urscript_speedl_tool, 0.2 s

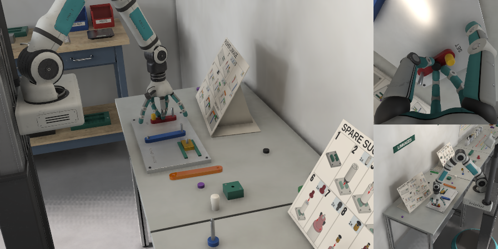R -150 758 1730, 0 100 0, -23 0 97, 21, tips 0 -18 145, 89 -29 145, 11 16 146, -10 15 146, -89 -29 145. Base. Camera 803, -3 42 91, 100 7 0

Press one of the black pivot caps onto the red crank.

speedl(in_tool([-0.002, -0.005, -0.051, 0.00, 0.00, 0.00]), a=5)
rq_move(209)
set_thumb([0.000, -0.005, 0.003])
set_index([0.031, -0.010, -0.015])
set_middle([0.004, 0.006, 0.001])
set_ring([-0.010, 0.014, 0.000])
set_little([-0.031, -0.008, -0.015])
set_base([0.000, 0.000, 0.00])
